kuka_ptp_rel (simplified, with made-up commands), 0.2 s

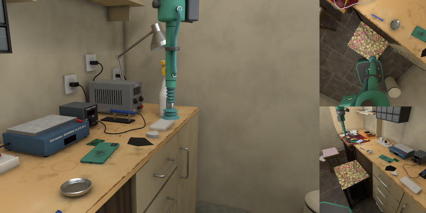R joints 16 14 9 95 -20 72 -36, 557 -143 206, 0 0 -100, 0 -100 0, 40. Torso joints 501. Camera 755 256 326, -40 -89 -22, -91 41 0

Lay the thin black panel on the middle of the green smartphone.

PTP_REL {A1 2.91, A2 0.65, A3 0.30, A4 -0.32, A5 0.27, A6 -0.78, A7 -2.65}
